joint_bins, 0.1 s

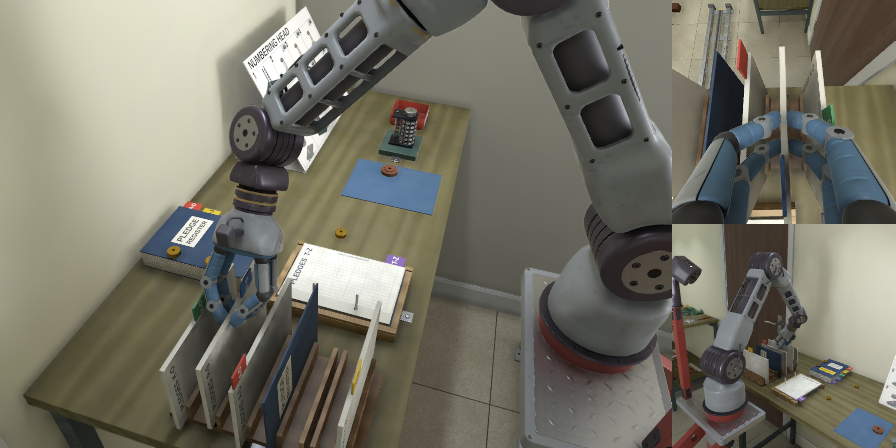R joints -7 30 109 47 47 -27, 789 196 166, 1 54 -84, 100 -2 0, 1, tips 19 -8 146, 18 9 146, -18 10 146, -18 -7 146. Torso joints 447. Base. Camera 548 630 747, 18 -74 -65, -96 -27 5

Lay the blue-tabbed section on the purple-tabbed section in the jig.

133 124 127 124 134 129 0 128 128 128 128 128 128 128 128 128 128 128 128 128 128 128 128
